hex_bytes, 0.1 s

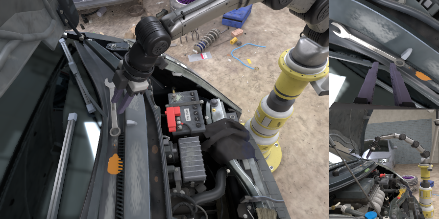R -178 430 322, -54 84 -3, 47 27 -84, 26. Camera 1458, -9 82 56, 99 11 0

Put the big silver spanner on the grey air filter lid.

7DE8788117F07E28E6ACC
